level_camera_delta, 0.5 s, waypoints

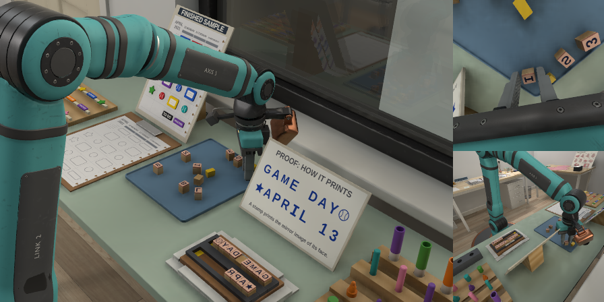R 64 769 1154, 1 100 0, -9 0 100, 28. Camera 1536, 1 53 85, 100 -2 0

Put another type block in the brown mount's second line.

R500500500501500500472
